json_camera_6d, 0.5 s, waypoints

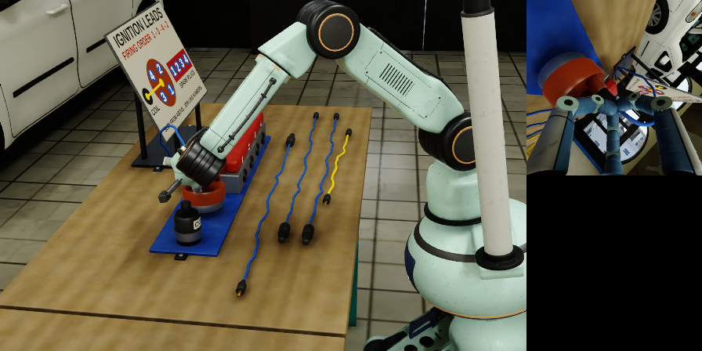R -169 -17 1586, -20 3 98, -28 -96 -3, 1, tips 0 -5 128, 9 6 134, -10 3 135. Base. Camera 770, -3 -91 -42
{"arm": {"position": [-0.169, -0.017, 1.586], "rotation": [-0.938, 0.283, -0.201, -0.282, -0.959, -0.031], "gripper": 0.001, "thumb": [0.000, -0.005, 0.128], "index": [0.009, 0.006, 0.134], "middle": [-0.010, 0.003, 0.135]}, "base": [0.000, 0.000, 0.000]}

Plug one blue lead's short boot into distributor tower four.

{"arm": {"position": [-0.169, -0.023, 1.585], "rotation": [-0.937, 0.288, -0.197, -0.288, -0.957, -0.029], "gripper": 0.002, "thumb": [0.000, -0.001, 0.125], "index": [-0.011, -0.005, 0.118], "middle": [0.011, -0.006, 0.117]}, "base": [0.000, 0.000, 0.000]}
